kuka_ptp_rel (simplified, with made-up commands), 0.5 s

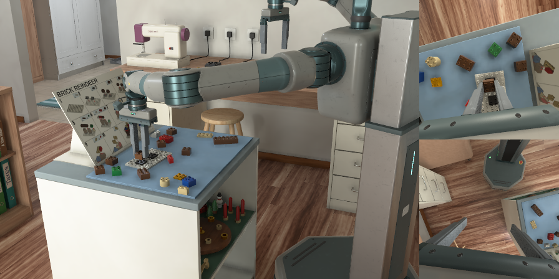R joints 116 33 -89 110 -64 97 -102, 507 -127 330, 0 0 -100, 0 100 0, 128. L joints 89 76 -98 95 89 -82 -55, 532 574 55, 0 0 -100, 96 28 0, 30. Torso joints 597. Camera -719 1439 685, 67 -65 -36, -70 -72 -2

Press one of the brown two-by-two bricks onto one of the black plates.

L: PTP_REL {A1 -0.34, A2 -0.31, A3 -0.06, A4 -0.39, A5 -0.06, A6 0.38, A7 -0.07}
L: GRIP(20.3)
